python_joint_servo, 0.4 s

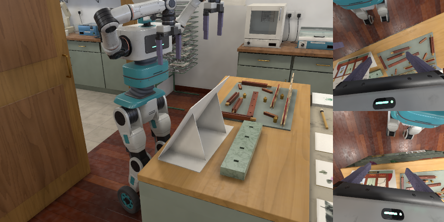R joints 132 38 -96 110 -52 97 -107, 347 -137 328, 0 0 -100, 0 100 0, 128. L joints 150 25 -122 84 -38 97 -134, 415 150 409, 0 0 -100, 0 100 0, 128. Torso joints 392. Base. Camera 1200 -1156 663, -60 68 -42, 76 65 -3
right.servo_j([2.300, 0.661, -1.678, 1.917, -0.915, 1.698, -1.873])
right.gripper.move(0.128)
left.servo_j([2.626, 0.429, -2.136, 1.458, -0.663, 1.701, -2.333])
left.gripper.move(0.128)
torso.move(0.392)
base.move(0.000, 0.000, 0.000)

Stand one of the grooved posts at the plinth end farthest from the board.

right.servo_j([2.301, 0.661, -1.677, 1.919, -0.913, 1.698, -1.871])
left.servo_j([2.629, 0.430, -2.134, 1.463, -0.662, 1.699, -2.329])
base.move(0.049, -0.005, -0.218)
